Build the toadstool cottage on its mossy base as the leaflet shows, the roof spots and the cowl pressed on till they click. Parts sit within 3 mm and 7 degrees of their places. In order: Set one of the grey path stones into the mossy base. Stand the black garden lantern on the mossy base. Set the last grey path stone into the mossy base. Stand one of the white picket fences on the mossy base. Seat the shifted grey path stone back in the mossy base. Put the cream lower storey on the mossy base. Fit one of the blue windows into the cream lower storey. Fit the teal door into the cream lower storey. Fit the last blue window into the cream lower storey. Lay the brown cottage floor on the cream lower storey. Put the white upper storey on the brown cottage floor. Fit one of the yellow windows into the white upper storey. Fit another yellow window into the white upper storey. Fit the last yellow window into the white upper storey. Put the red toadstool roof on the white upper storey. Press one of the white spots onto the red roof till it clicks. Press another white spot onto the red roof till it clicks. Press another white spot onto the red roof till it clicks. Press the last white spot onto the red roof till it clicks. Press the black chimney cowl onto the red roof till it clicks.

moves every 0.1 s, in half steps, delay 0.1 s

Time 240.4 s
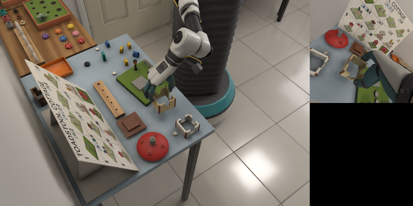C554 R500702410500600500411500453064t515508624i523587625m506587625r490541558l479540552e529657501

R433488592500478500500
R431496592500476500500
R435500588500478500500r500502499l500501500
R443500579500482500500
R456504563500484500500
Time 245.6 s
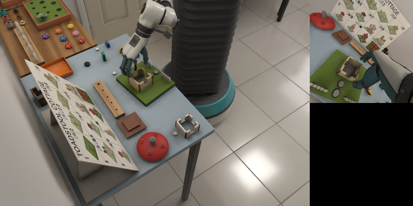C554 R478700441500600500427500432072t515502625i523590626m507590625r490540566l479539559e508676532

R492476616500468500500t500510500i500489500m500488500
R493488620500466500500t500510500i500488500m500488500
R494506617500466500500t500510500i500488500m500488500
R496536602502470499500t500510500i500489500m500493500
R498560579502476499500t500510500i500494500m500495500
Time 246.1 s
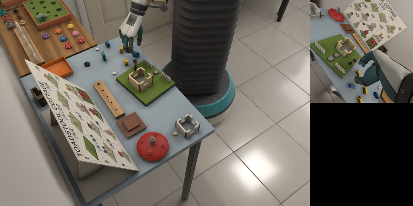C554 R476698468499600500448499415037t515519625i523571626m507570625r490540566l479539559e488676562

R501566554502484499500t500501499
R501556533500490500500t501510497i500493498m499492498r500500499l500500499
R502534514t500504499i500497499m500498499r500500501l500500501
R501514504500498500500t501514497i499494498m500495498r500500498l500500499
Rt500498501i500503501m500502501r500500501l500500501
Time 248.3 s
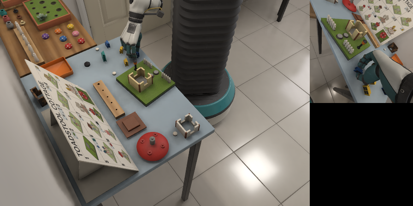C554 R475717478500600501460501408022t515528624i524566625m506565625r490540566l479539560e482671581

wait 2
R502498499
hold
Rt500505500i500496500m500495500
R502498499497500500500
Rt500505500i500496500m500495500
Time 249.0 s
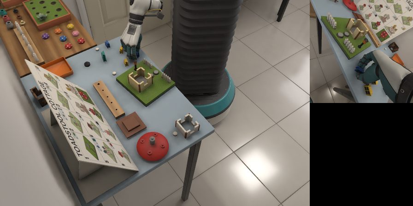C554 R475718478500600501460501408018t515531624i524564625m506563625r490540566l479539560e483671581

Rt500504500i500496500m500495500
Rt500504500i500496500m500495500
Rt500499500i500495500m500499500
Rt501505498i499499499m500497498
Rt502515495i499496498m500494497r500500498l500500498
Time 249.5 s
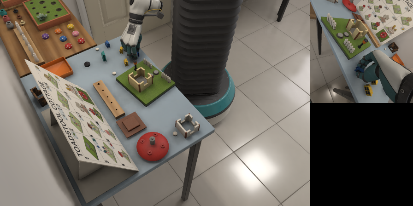C554 R475718478500600499460500408011t515532625i524558626m506558626r490540566l479539560e482671581

Rt503523491i498493497m499490495r500500497l501500497
Rt502522491i498490496m499490495r500500497
Rt502521492m499489495r500500497l501501497
Rr500500497
Rr500500497l500500498
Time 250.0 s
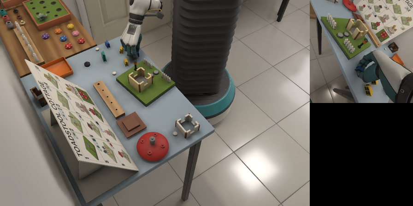C554 R475718478500600499460500408008t515536624i523559625m506558625r490540562l479540556e482671581

Rr500500497l500500498
hold
R502496499t501520492r500501497l500501498
R502492499
R503484497501498502500
R504464489501490502500r499501499l500501499
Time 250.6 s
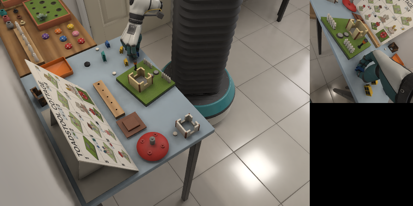C554 R475718478500600499460500408008t515536624i523559625m506558625r490541557l479541552e482671581

R504446476501480502500
R502440465500472500500
R502444459500466500500r500502499l500500499
R503448456500462500500
R504450455500460500500
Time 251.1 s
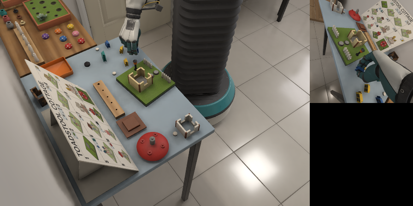C554 R475708473500600500476500403008t515536624i523559625m506558625r490542556l478542551e472666576

R503452453500460500500
R503456453502460499500
R503462453502462499500
R503470456500462500500
R503478456499462498500
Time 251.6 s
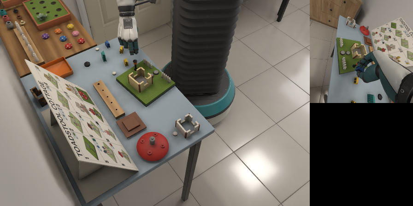C554 R475697462500600501509501400008t515536624i523559625m506558625r490543556l478542551e460657564

R503486456499460498500
R504494455499462498500
R504500455500460500500
R503504456500462500500
R503506456500460500500
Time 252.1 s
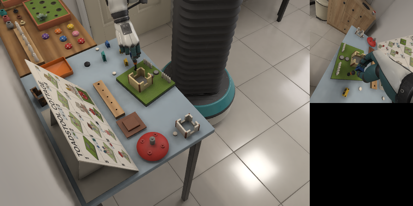C554 R476695451500600500540500408008t515536624i523559625m506558625r490543556l478542551e462659551

R504506458498462501500
R505504462498466501500
R504506471498474501500
R503508479500480500500
R502514490500488500500
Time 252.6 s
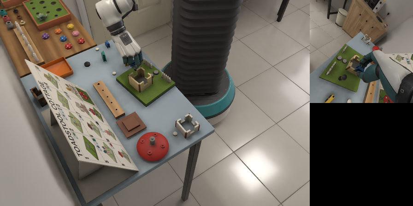C554 R476697441500600500565500424008t515536624i523559625m506558625r490543556l478542551e470661536

R500516497
R501512502
hold
hold
Rt500520493
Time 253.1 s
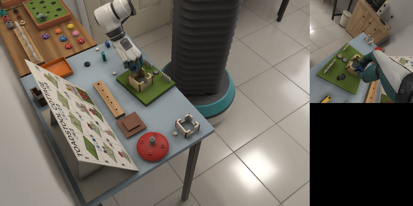C554 R476700440500600500569500428008t515536624i523559625m506558625r490543556l478542551e472662533

hold
hold
hold
R501496504
hold
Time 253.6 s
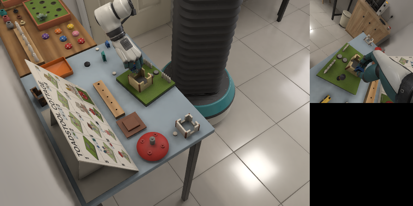C554 R476700440500600500569500427008t514536624i523559625m506558625r490543556l478542551e472662533

hold
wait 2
R504498502
R504498502499500498500
R504502502
R503506503
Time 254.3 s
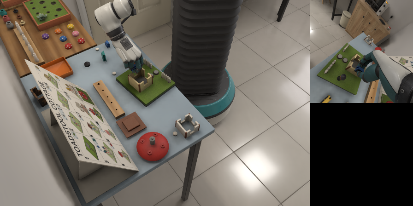C554 R476700440500600500569500427008t514536624i523559625m506558625r490543556l478542551e472662533

R503510503
R503510503
R501510502
R501510502
R503510500
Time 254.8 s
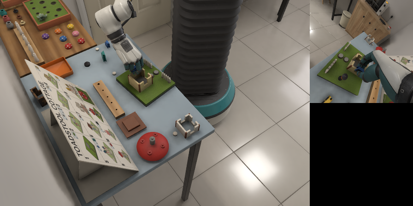C554 R476704440501600500569500427008t514536624i523559625m506558625r490543556l478542551e472663534

R503508500t502520492i499491497m499488494
R501508502
R501508502
R503510503
R504510502
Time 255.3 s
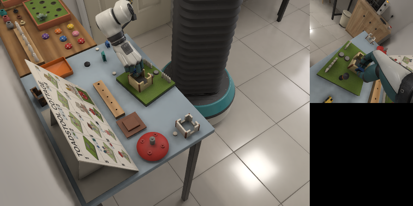C554 R476707440501600500569500427008t514536624i523559625m505558625r490543556l478542551e473663534

R503510500
R503508500
R501504502
R501496502
hold
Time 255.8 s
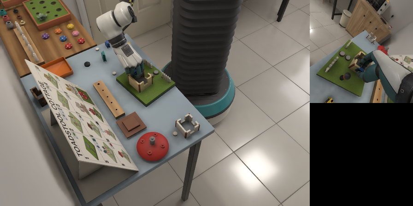C554 R476709440501600500569499427008t514535624i523559625m505558625r490543556l478542551e475664534

hold
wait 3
Rt501518494i499493498m500491496
Rt500507498i500497499m500496498
Rt500499500i500501500m500501500
R501498502t500497500i500503500m500503500
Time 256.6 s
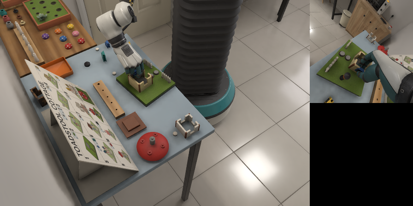C554 R476709440500600500569500427009t514535624i524559625m505558625r490543556l478542551e474664534

Rt500496500i500505500m500504500
Rt501494500i500506500m500507500r500498504l500499503
Rt501496500i500503500m501505500r500499503
Rr500498507l501498506
Rr500499504l501499503
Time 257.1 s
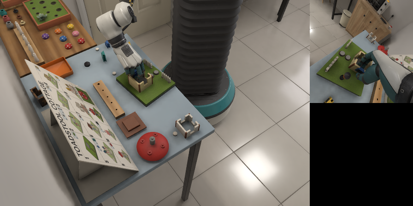C554 R476709440500600500569500427022t515528624i524565625m506566625r490542559l478541553e474664534

R501488502r500500504
R501478502500500503500i500501500r500500502l500500502
R501468502r500500502
R501466502r500500502
R492462499500508500500r500500502l501500502
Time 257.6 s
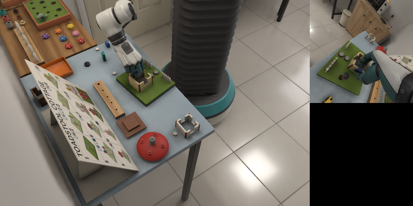C554 R476706440499600500569500427023t515528624i524566625m506566625r490541564l478539558e474664534

R475464495500518500500r500499501
R460472492500530500500
R448486491500536500500
R443496490500540500500
R441498489500542500500
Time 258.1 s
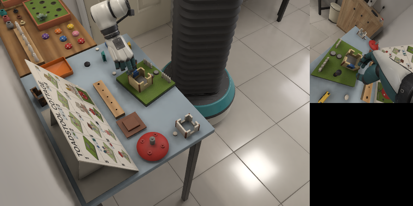C554 R468699439500600500553500415023t515528624i524566625m506566625r490540566l479539560e469660535

R441498489500542500500
R443498488498542501500
R443500488498540501500
R443498488498542501500
R441498489500542500500
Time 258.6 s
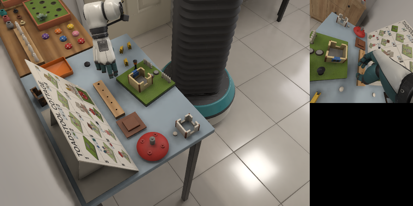C554 R453700435500600500521500402023t515528624i524566625m506566625r490540566l479539560e466659536

R443498490500542500500
R444498489501540502500
R444498489500540503500
R446498488500538503500
R448498491498538501500
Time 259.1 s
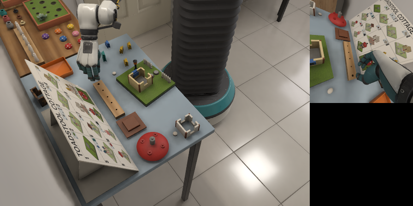C554 R438700432500600500486500401023t515528624i524566625m506566625r490540566l479539560e467658533

R458498491500532500500
R466496494500524500500
R482496497500514503500
R493496501500506503500
hold
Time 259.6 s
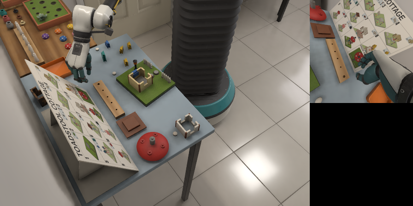C554 R430701430500600500466500406023t515528624i524566625m506566625r490540566l479539560e469657528

R501496502500500500500
R503496503
B501501499
B504505494
B508511486
B514518477
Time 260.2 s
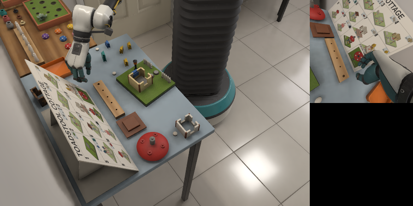C554 R429701431500600500465500406023t515528624i524566625m506566625r490540566l479539560e469657528

B519525469
B525532461
B529537455
B533542448
B537546442
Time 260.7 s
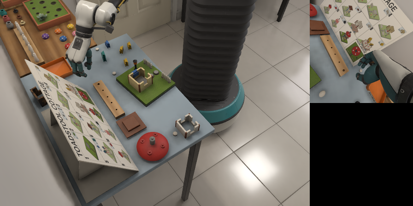C554 R429700438500600500453500412023t515528624i524566625m506566625r490540566l479539560e479657529

B541549437
B544552433
B545555430
B547556428
B548557427
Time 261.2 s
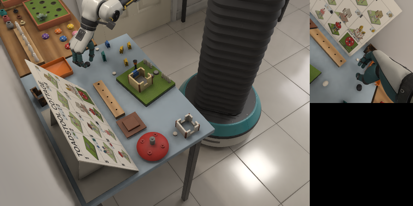C554 R428700450500600500435500424023t515528624i524566625m506566625r490540566l479539560e498657527

B548557426
B547557427
B545554430
B543552434
B541549438
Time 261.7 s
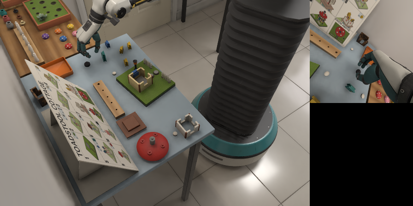C554 R432700465500600500416500445023t515528624i524566625m506566625r490540566l479539560e519657520

B537546443
B534542447
B529536454
B525530461
B519525468
